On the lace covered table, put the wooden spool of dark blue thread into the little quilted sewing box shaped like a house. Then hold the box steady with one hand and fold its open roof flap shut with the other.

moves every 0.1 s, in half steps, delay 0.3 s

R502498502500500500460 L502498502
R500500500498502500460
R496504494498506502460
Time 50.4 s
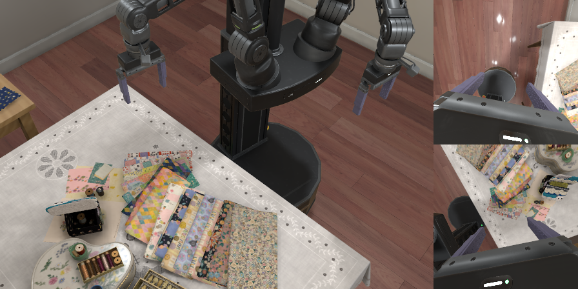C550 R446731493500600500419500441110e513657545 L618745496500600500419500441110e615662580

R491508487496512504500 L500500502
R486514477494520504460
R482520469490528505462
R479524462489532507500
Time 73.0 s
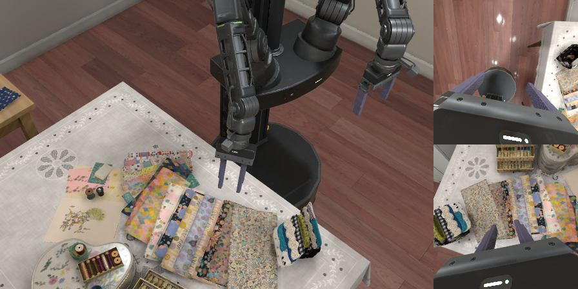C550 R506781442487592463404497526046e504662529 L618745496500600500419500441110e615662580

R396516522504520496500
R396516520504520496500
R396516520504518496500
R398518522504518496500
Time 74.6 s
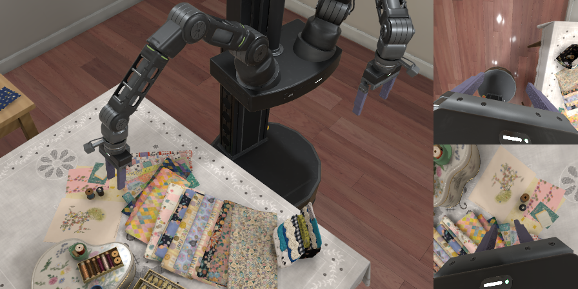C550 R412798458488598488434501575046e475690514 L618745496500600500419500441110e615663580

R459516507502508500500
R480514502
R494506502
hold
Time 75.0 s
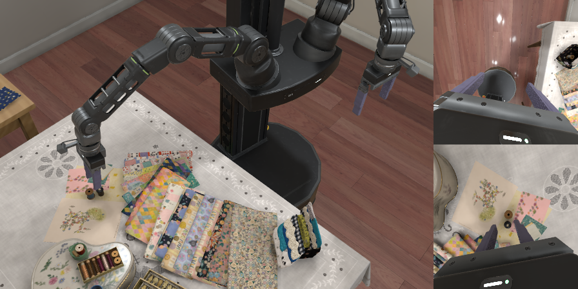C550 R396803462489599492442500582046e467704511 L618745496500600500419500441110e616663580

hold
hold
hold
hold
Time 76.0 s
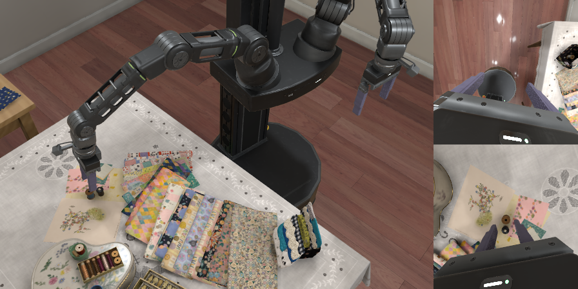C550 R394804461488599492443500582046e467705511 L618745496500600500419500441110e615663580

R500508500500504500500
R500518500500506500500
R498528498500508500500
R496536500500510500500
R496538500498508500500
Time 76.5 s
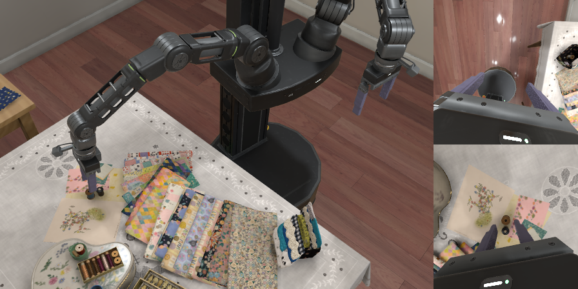C550 R394806461488599493444500583046e467706511 L618745496500600500419500441110e615663580

R498532500498504500500
R498522500
R500510500500502502500
R500504502
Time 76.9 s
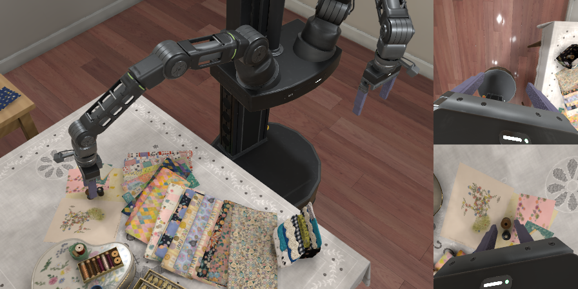C550 R393815460488599493450500586046e465713509 L618745496500600500419500441110e615663580

R500498502500500500500
R502498502
R502498502500500500497
hold
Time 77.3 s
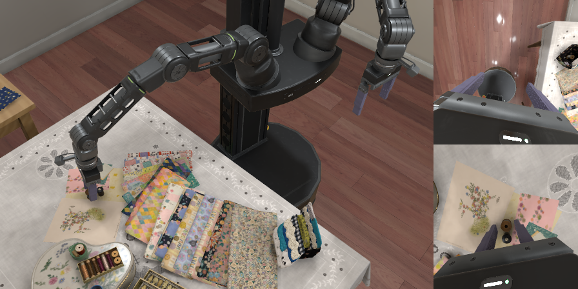C550 R393817460488599493450500587046e465714509 L618745496500600500419500441110e616663580

hold
R502498502500500500497
R502498502500500500497
R500498502500500500497
R500498502500500500497
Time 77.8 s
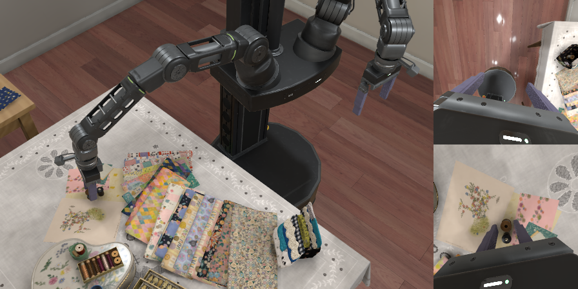C550 R393817460488599493450500587043e465715509 L618745496500600500419500441110e615663580

R502498502500500500497
R502496502498500500497
R500496502498500500497
R500498502500500500497
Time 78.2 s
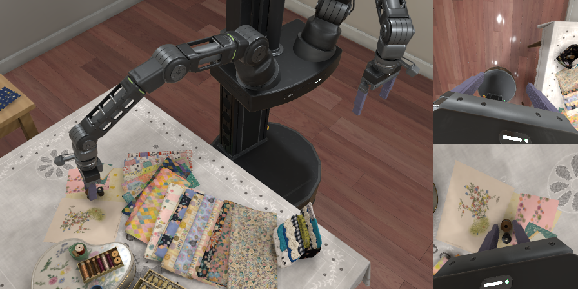C550 R393817460488599493450500587037e465715509 L618745496500600500419500441110e615663580

R502500502500500500497
R502498502500500500497
R502496502500500500497
R502498502500500500497
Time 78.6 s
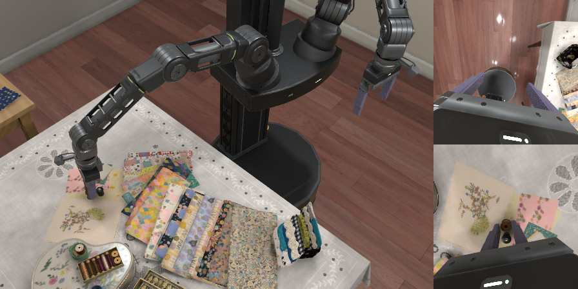C550 R393817460488599493450500587031e465715509 L618745496500600500419500441110e615663580

hold
R500498502500500500497
hold
R500498502500500500497
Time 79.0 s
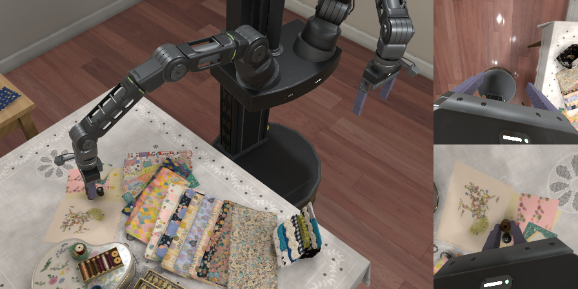C550 R393817460488599493450500587027e465715509 L618745496500600500419500441110e615663580

hold
hold
R502486502
R502472502
R504452500500498502500
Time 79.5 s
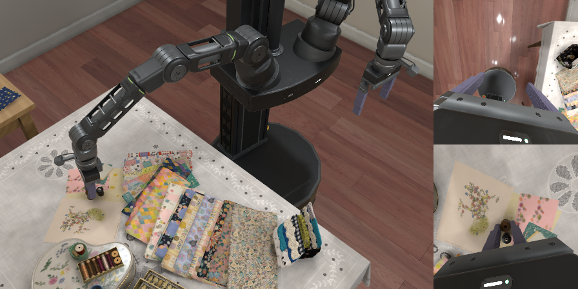C550 R393817460488599493450500587027e465715509 L618745496500600500419500441110e615663580

R512442501500496500500
R532444500502490500500
R556458498504482502500
R581474496506474504500
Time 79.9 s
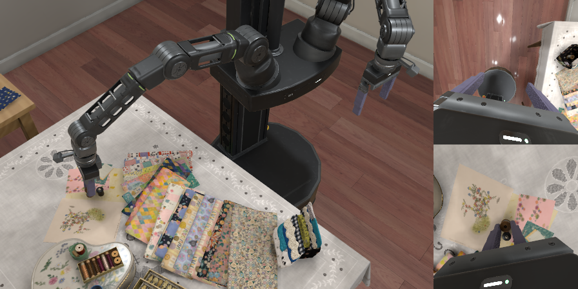C550 R393811460488599493450500586027e466711509 L618745496500600500419500441110e615663580

R596486497508468503500
R605490496508464503500
R605492496508464503500
R607492496508464503500
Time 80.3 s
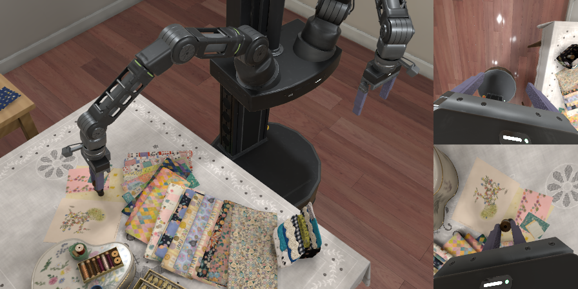C550 R404802459487599494439497579027e473696510 L618745496500600500419500441110e615663580

R607492496508464505500
R605490496508464505500
R605490496508466503500
R605492496508466503500
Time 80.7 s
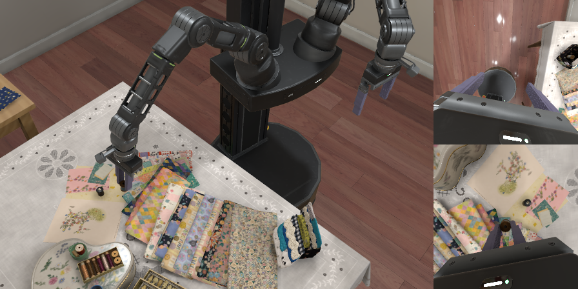C550 R427801458485599496420491559027e483683511 L618745496500600500419500441110e615663580

R605492494508464503500
R605492496508464503500
R605492496508466503500
R605490496508466505500
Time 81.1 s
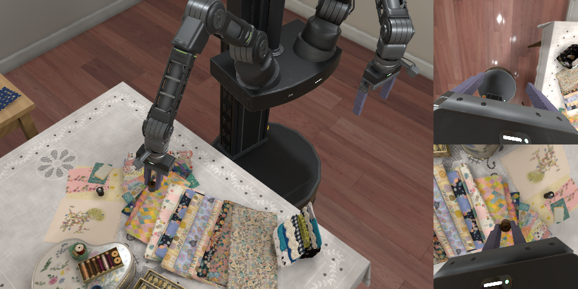C550 R453799456482598497406484532027e494674514 L618745496500600500419500441110e615663580

R605490496508464505500e516490501
R605492494508464503500e514494499
R603492496508466503500
R605492496508464503500
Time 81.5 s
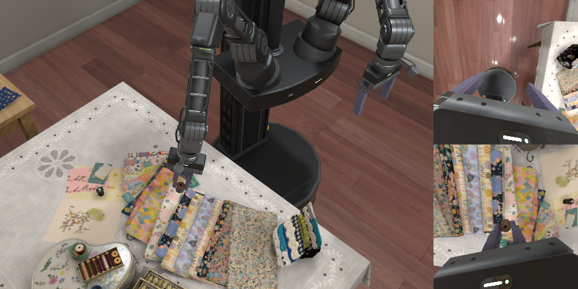C550 R476798455480598497402480504027e499670515 L618745496500600500419500441110e615662580

R605492494508464505500
R605492496508466505500
R605492496508466503500
R605492494508464503500
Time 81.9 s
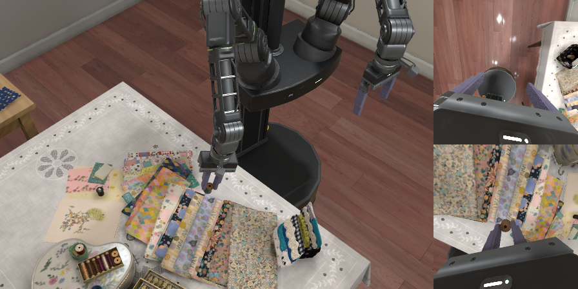C550 R496796453478598497404478480027e502670514 L618745496500600500419500441110e615663580

R603490494506464502500
R605490496506464502500
R605492496508464505500
R605492494508466505500
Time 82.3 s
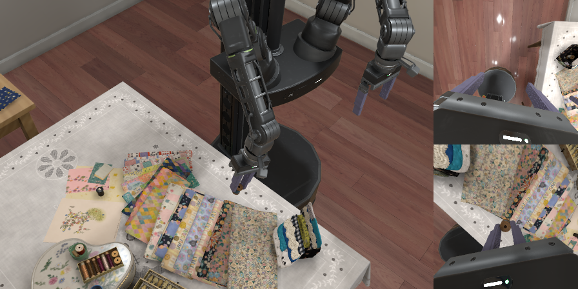C550 R519795451476597497414477454027e508671509 L618745496500600500419500441110e615663580

R605492494508466503500
R605492496506464502500e541528463
R605492496506464504500e545532463
R603492494506464504500
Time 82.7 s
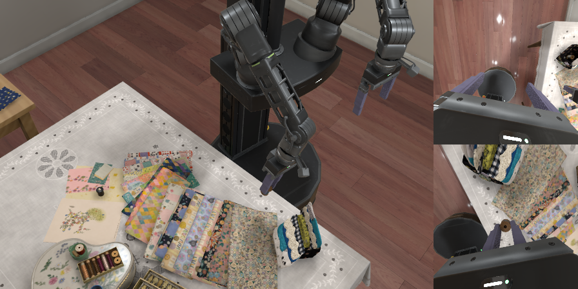C550 R542793450474596496431478431027e516675502 L618745496500600500419500441110e615662580

R601492490508464503500
R586492475508464503500
R567494457506464504500
R541498433506466504500e550540480
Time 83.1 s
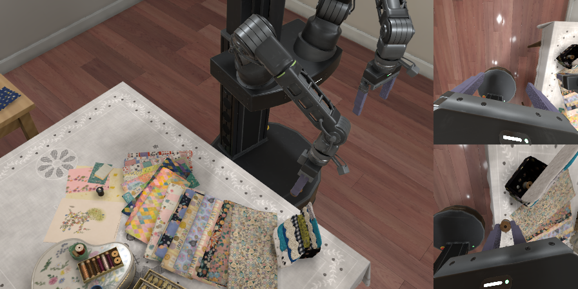C550 R568792448472596493456481412027e529683493 L618745496500600500419500441110e615662580

R519500415506466502500e549538486
R501504414506464502500e537536487
R486508423506464502500e525534486
R475512436504466502500
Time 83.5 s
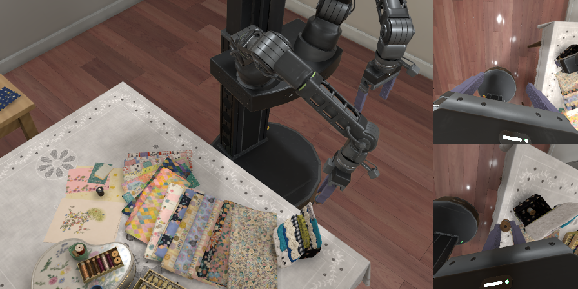C550 R580791438471595492478485404027e538690489 L618745496500600500419500441110e615662580

R472516450502470502500
R479516466502480502500
R487512481500490502500
R494506496
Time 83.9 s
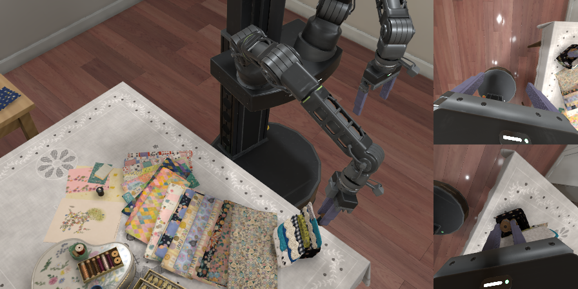C550 R578793421472595490505490401027e543698486 L618745496500600500419500441110e615662580

R496500500
hold
R500498502500500500500
hold
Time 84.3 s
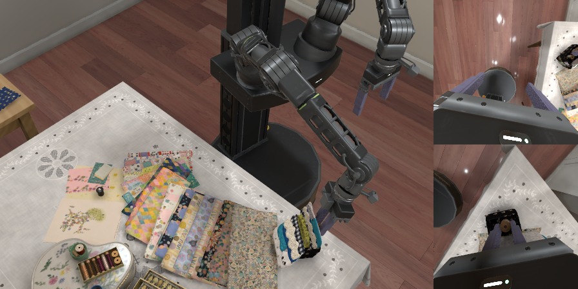C550 R575796416471595488515492401027e543701485 L618745496500600500419500441110e615662580

hold
R498504502
R494512502
R490528499
R486540495
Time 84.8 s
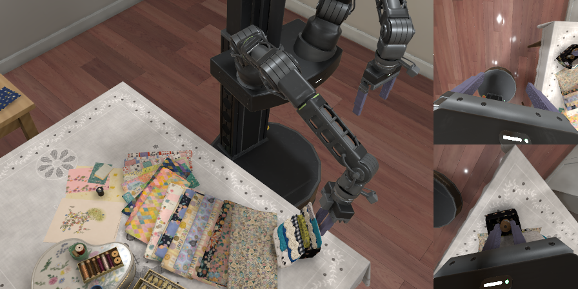C550 R575796416471595488515492401027e543701484 L618745496500600500419500441110e615662580

R484548495
R484550495
R486544497
R488534497
